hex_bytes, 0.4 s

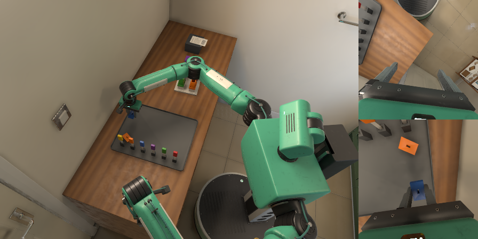R -196 1146 773, 0 100 -1, -96 0 29, 31. L -84 960 225, 0 100 0, 11 0 -99, 110. Base. Camera 2052, 5 84 55, 100 -6 0

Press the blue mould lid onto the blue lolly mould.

5D571C56D7F88057E2FFF7FF806801800800800000800800800
